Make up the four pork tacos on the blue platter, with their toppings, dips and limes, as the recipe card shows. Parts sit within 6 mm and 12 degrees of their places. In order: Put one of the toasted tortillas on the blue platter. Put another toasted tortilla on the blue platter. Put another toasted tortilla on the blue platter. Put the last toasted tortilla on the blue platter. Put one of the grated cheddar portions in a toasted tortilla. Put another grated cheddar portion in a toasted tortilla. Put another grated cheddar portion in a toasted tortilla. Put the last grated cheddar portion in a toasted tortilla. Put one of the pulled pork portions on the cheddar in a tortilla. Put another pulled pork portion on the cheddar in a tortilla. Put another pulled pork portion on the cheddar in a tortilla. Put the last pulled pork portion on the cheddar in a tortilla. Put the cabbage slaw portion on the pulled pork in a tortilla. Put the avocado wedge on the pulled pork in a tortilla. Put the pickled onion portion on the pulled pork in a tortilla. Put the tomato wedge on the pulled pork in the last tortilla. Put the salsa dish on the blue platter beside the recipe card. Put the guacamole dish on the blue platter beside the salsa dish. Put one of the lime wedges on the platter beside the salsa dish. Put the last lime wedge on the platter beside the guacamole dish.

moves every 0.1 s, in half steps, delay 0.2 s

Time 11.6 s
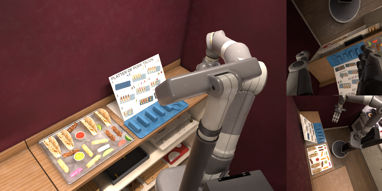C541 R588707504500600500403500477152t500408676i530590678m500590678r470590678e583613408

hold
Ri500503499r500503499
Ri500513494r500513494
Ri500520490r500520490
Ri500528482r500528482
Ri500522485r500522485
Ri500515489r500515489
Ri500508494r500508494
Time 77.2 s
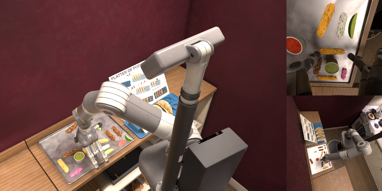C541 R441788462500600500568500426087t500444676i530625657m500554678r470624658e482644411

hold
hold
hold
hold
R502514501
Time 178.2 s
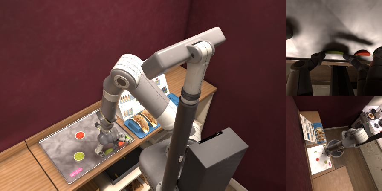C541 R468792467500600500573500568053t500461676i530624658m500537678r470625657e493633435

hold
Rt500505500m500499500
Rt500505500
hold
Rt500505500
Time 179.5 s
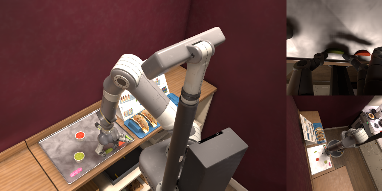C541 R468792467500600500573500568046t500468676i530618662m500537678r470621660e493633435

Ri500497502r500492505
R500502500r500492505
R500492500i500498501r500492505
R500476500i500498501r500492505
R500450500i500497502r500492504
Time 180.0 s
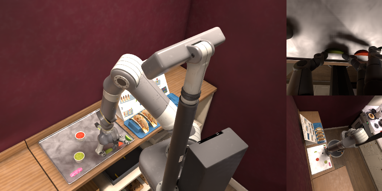C541 R468792467500600500573500568044t500468676i530609669m500535678r470609669e493633435

R502432501500504500500i500495503
R514426517498516499500
R532430540497534497500i500498501r500496502
R554450566494558498500i500498501r500496502
R572470588493578496500
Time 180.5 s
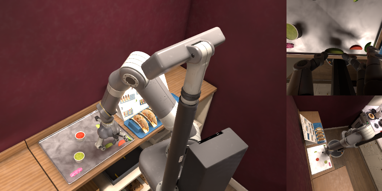C541 R469778468500600500577500564043t500468676i530604672m500535678r470599674e503625429

R582488599493590496500
R583498600493590496500i500498501
R583502600493590499500
R583504600494588501500
R577506592494582501500
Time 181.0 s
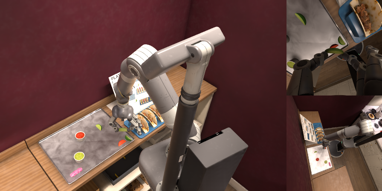C541 R488771491499600493600501497043t500468676i530602673m500535678r470595676e507624437

R569508580496572502500i500498501
R549512556499552502500
R530512536500532500500
R513508516500514500500
R503502505
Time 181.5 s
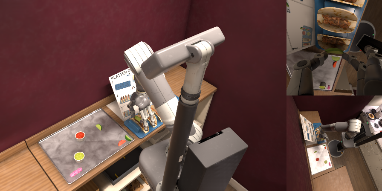C541 R507773514492599491573500432043t500468676i530600674m500535678r470595676e503631454

hold
hold
hold
R499512502
R497524503501502498500
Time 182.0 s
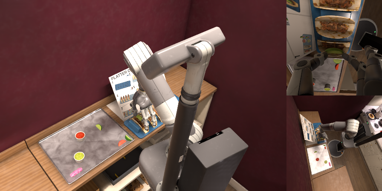C541 R508774516491599491569500428043t500468676i530600675m500535678r470595676e503632456

R497528503
R499528502
R502522501
R501516498
R500508500
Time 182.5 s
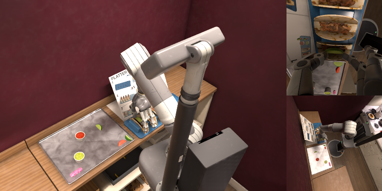C541 R508779517492599492568500427043t500468676i530600675m500535678r470595676e500636459

R500502500
hold
hold
Rt500506499i500501499m500491498r500502499
Rt500500499i500511493m500496499r500514492
Rt500493500i500520487m500502500r500524486
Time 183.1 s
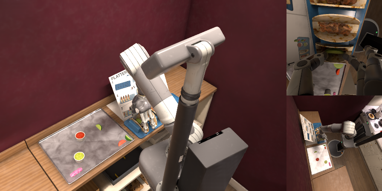C541 R508782516492599492568500427043t500468676i530600675m500535678r470595676e499637460

Rt500491500i500521485m500504500r500522486
Rt500491500i500515489r500516489
Rt500495500i500509493
Rr500509492
Rr500505496
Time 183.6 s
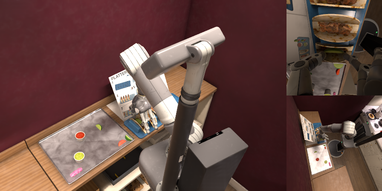C541 R508782516492599492568500427053t500461676i530620661m500537678r470617663e499637460

R500494500r500505496
R498480499499498502500
R487466487500492500500
R470454470501484498500i500502498
R446458450501472498500
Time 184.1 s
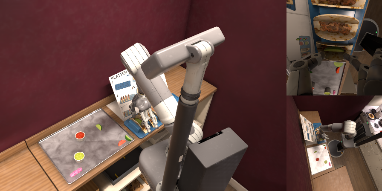C541 R508780516491599492569500427056t500459675i530623658m500538678r470624658e500636460

R424476432501460498500
R413492420503454497500
R412498414504452498500
R413500410503452500500
R415500409503452500500
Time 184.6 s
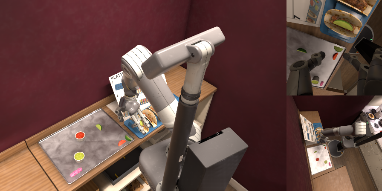C541 R492772502495600492587500451056t500459675i530623659m500538678r470623658e502628443

R415500411503452500500
R416500410503452500500
R416500410503452500500
R416498410503452500500e491508445
R416500410503452500500e488510449
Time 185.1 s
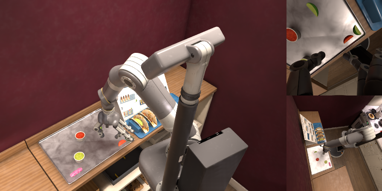C541 R466771474500600495600500500056t500459675i530623659m500538678r470623658e501626427

R416502410503452503500e487512456
R418506408503452503500
R419510410503452503500
R422518415503456503500
R432528425502460504500
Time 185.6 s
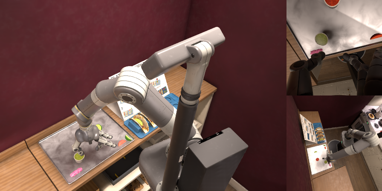C541 R445772452502600498591499541056t500459675i530623659m500538678r470623658e497630413

R449534445500470503500
R472534471499484502500
R490526490499494502500
R498512499
hold
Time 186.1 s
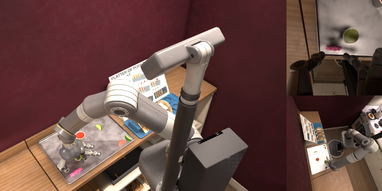C541 R429780434501600501573499568056t500459675i530623659m500538678r470623658e489638406

hold
hold
hold
hold
R500508503t500495500m500505500
R499518504t500493500m500507500
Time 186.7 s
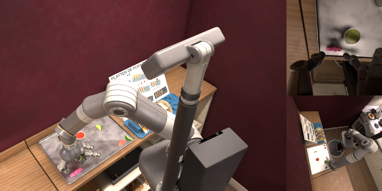C541 R429781434500600500573500568056t500459675i530623659m500538678r470623658e489638406

R499524504
R500526503
R500530500
R501534498
R500530500
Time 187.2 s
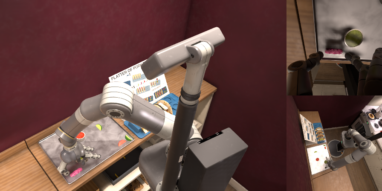C541 R429787435500600500573500568068t500453675i530623659m500545678r470623658e486641407

R500522500502500501500
hold
R503502500
hold
hold
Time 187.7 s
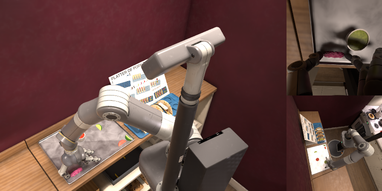C541 R429792435500600501573499568069t500453675i530623659m500545678r470623658e482645407

Rt500504501i500502498m500496501
Rt500505501m500495501
hold
Rt500505500m500495500
Rt500505500m500495500
Rt500506500m500495500
Rm500495500
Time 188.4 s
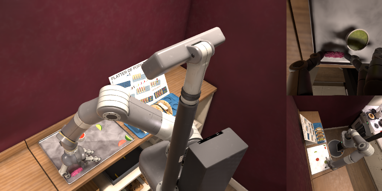C541 R429792435500600501573500568063t500456676i530622660m500542678r470623658e483645407

Rt500502499i500502498m500496499r500501499
Rt500504499i500499500m500491499r500499501
Ri500497502r500496503
Rt500506499i500497502m500491499r500495504
Ri500499501r500495504
Ri500501499r500494505
hold
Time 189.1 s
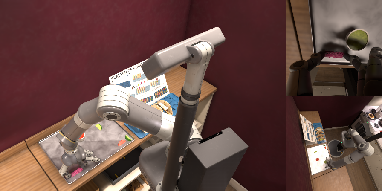C541 R429792435500600501573500568059t500458676i530615665m500540678r470619662e483645407

hold
R500492500i500498501r500500499
R500476500i500495503r500501499
R500452500i500494504r500501499
R505434504502502501500i500493504r500502499
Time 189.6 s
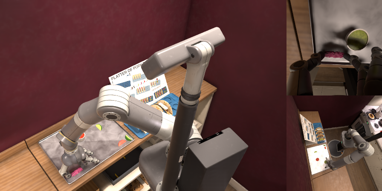C541 R429792435500600501573499568058t500458676i530615665m500539678r470614666e483644407

R519426518500508500500i500493504
R536432538500516500500
R560452563500528500500
R579472581498538499500r500499500
R588488588498544499500
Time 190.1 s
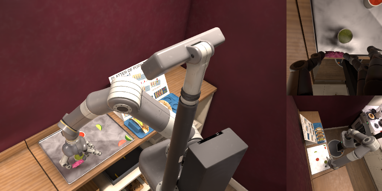C541 R433775439499600501577500563058t500458676i530605671m500539678r470613667e494634407

R589496590500544497500i500499501r500498501
R589500590500542497500r500495503
R588500591501542498500r500493504
R588500591501544498500
R589500590500544500500r500495503
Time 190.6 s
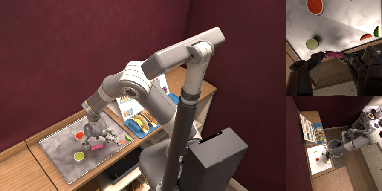C541 R456771462500600500596500529058t500458676i530604672m500539678r470611668e501626417

R589500590500542500500
R589500590501542498500
R588500591500542497500
R589502590500542497500
R589502590501542498500
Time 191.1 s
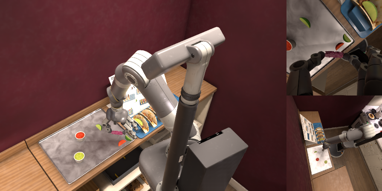C541 R481771487500600500599500487058t500458676i530604672m500539678r470604672e504625430

R588500591500542500500
R589500590500544500500
R589502590501542498500
R580506582501538498500
R572508573501534498500
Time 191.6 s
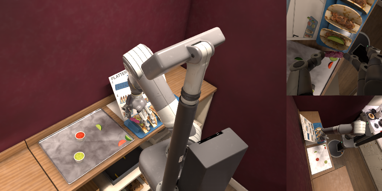C541 R505772512500600499586500448058t500458676i530604672m500539678r470603672e503629447

R552512553503526500500
R531512531502516501500
R515506513
R505502504501502498500
hold
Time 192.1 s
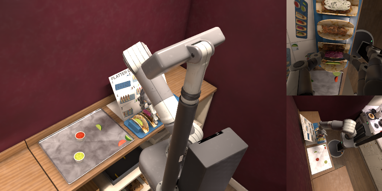C541 R522774529500600499568500427058t500458676i530604672m500539678r470603672e502636462

hold
hold
R499512502
R497524500
R497528500
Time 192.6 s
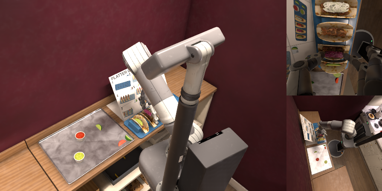C541 R523775530501600500567499426058t500458676i530604672m500539678r470603672e502636462

R500528500
R500522500
R500516500
hold
hold
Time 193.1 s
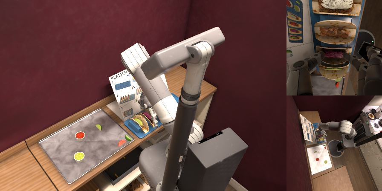C541 R522781530501600500567499426058t500458676i530604672m500539678r470603672e500640466

hold
R500500500t500503499m500496499
Rt500499500m500499500
Rt500498500m500502500
Rt500497500m500503500
Rt500496500m500504500
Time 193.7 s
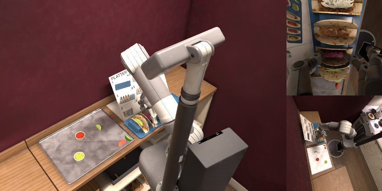C541 R522782530501600500567499426059t500458676i530604672m500540678r470603672e500641467

Rt500496500m500504500
Rt500497500i500507496r500507496
Ri500514491r500514491
R500496500i500516489r500516489
R500488500i500513490r500514490
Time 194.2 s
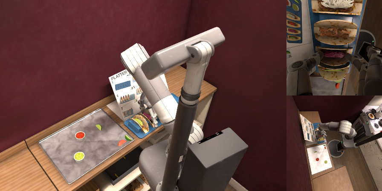C541 R522782530501600500567499426068t500453676i530607670m500544678r470606671e500641467

R500482500i500508493r500509493
R501480498i500505495r500506495
R501484498i500503497
hold
Ri500502499
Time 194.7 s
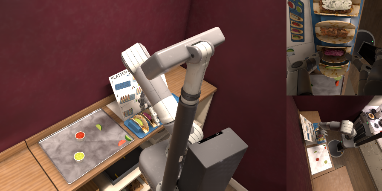C541 R522779530501600500567500426069t500453676i530622659m500545678r470623658e500639465

hold
hold
R495486496499490502500t500508500m500492500
R489472491499478502500t500512500m500488500
R480472483500458500500t500512500m500488500
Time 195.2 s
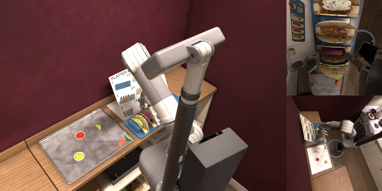C541 R522778530500600500568499427069t500453676i530625656m500545678r470624657e501638464

R470478473500438500500t500502500m500497500
R461486465500422500500t500505499i500497502m500493498r500498502
R457494461500414500500t500501500i500499500m500499500r500500499
R455498460500410500500t500504499i500499501m500494499r500499500
R455498460499410502500t500502501i500502498m500499501r500502498
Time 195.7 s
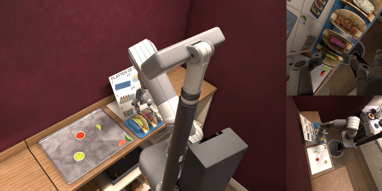C541 R514772523500600500596500474046t500463676i530623658m500532678r470624658e507630458

R457498461499410502500t500502500i500501500m500497500r500503497
R458500460499410502500t500505499i500496503m500493498r500501499
R455500460499410502500t500501500i500503498m500501500r500505496
R455498463500410503500i500502498r500503497
R457498461499410502500r500505496
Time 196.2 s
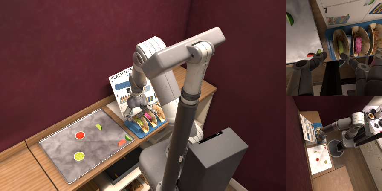C541 R502772512500600500582500557037t500467675i530622660m500527677r470619662e514625453

R458500460500412500500r500505496
R455502460500412500500
R455504460499410502500r500503497
R454506462499410502500
R457512461500412500500
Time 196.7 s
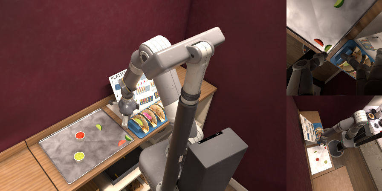C541 R490772501500600500508500600041t500467676i530625657m500531678r470624658e518622451

R460522464500418500500
R466532469499430502500
R478536479499454502500
R489532491500478500500
R497520495500492500500
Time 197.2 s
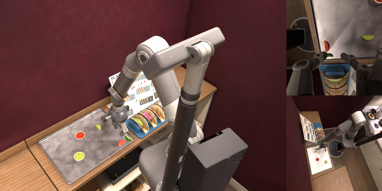C541 R479778491500600499437501578041t500467676i530625657m500531678r470624657e515624454

hold
hold
hold
hold
R500512503500502500500
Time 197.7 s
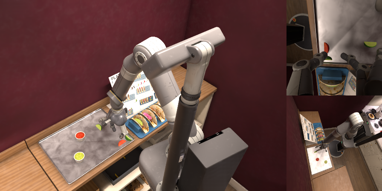C541 R478781491500600499432501574041t500467676i530625657m500531678r470624657e513626456

R503526503
R502536501
R500538500
R500530500
R500518500
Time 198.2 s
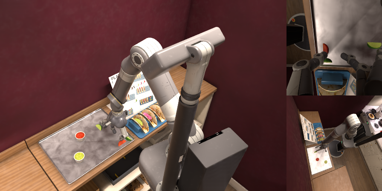C541 R478787491500600499433501574041t500467676i530625657m500531678r470624657e510629459

R500508500
hold
hold
hold
R486500504
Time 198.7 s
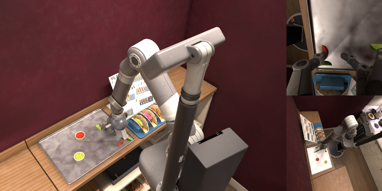C541 R478791491500600499433501574041t500467676i530625657m500531678r470624657e507632461

R471500510501500498500
R460502511
R457502511
R457502511
R459502512
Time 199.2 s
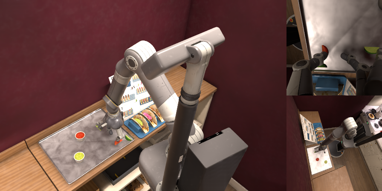C541 R473791492501600500433501574041t500467676i530625657m500531678r470624657e504634461

R460502511
R467500509t500500501
R481500505
hold
hold
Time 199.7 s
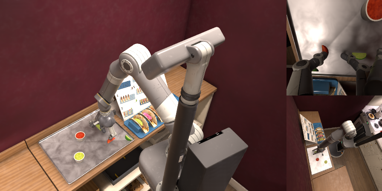C541 R462791495501600499433501574041t500467676i530625657m500531678r470624657e499637461

hold
R502492501t500499500m500502500
R502482501500502500500t500497500m500503500
R500486500
R500494500
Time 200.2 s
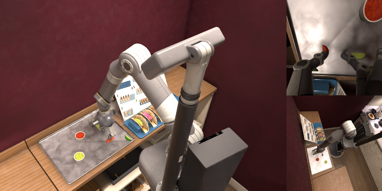C541 R462790496501600500433501575042t500467676i530625657m500531678r470624657e499637460

hold
hold
R501486498500508500500t500503499m500497500
R504472495500522500500t500505499i500499501m500494499r500499501
R509470492500546500500t500502500i500501500m500498500r500501500
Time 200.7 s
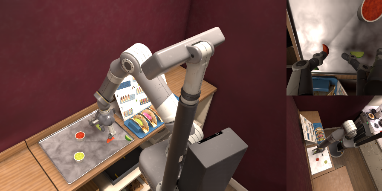C541 R462788496501600499434501575046t500464676i530625657m500534678r470624657e500636460

R513476487500570500500t500505499i500498502m500493499r500499501
R516486484498584499500t500499500i500500499m500501500r500500499
R517494483500592500500t500499500
R520498483500596500500m500503501r500503497e485496459
R518500484500594500500i500503497r500503497
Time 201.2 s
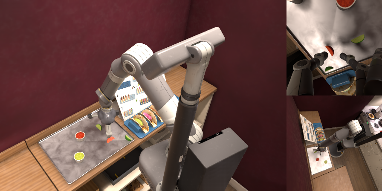C541 R465782493501600499488501599037t500468675i530622659m500528677r470622660e502632452

R516500484500588500500i500503497r500503497
R514500486500580500500i500503497r500503497
R512500489500558500500r500503497
R508500494501536498500i500503497r500503497
R505500497501518498500i500503497
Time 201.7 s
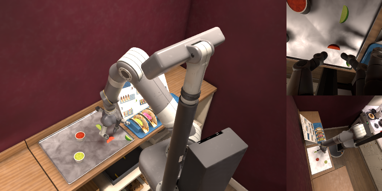C541 R469782488499600499566502575041t500467676i530619662m500531678r470619662e498631442

Ri500503497r500503497
Ri500504497r500503497
R499500502
Rr500505496
Ri500505496
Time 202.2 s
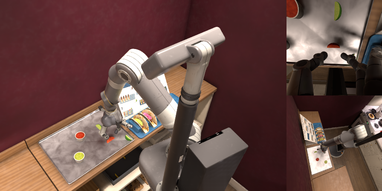C541 R470782488500600499574501567041t500467676i530617664m500531678r470616664e498631440

Ri500505496
Ri500504496r500505496
R500502500r500504496
R499514502500496500500i500503498
R497528503500492500500i500505496r500504496
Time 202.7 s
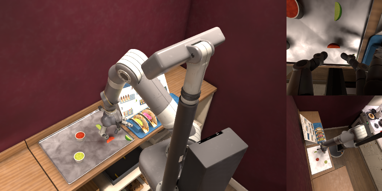C541 R470782488500600499574501567041t500467676i530622659m500531678r470621660e498631440

R497542503i500503497r500503497
R499546502
R500536500
R500522500r500503497
hold
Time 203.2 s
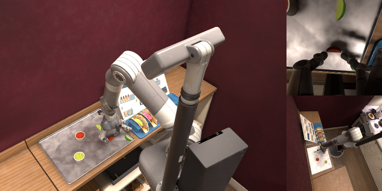C541 R469791488500600499571501570041t500467676i530625657m500531678r470620661e493636444

Rr500503497
Rr500503497
Rr500503497
Rt500504500m500497500r500507494
Rm500496500
Rr500507494
